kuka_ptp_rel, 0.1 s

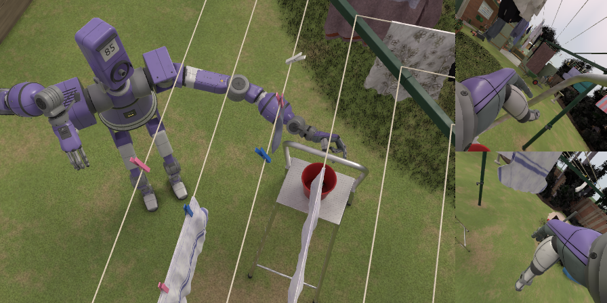R joints 7 138 60 92 121 -92 42, 362 -193 1478, 0 0 -100, 100 0 0, 96, tips 15 -12 123, 21 106 124, 4 106 125, -13 107 122. L joints 87 63 -80 35 133 8 36, 625 717 1153, 98 -3 -21, -6 -99 -13, 19, tips 15 -23 124, 15 -70 125, 6 -43 74, -10 -40 66. Torso joints 501. Camera 1288 44 3038, -42 13 -90, 38 92 -4

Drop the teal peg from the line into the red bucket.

END
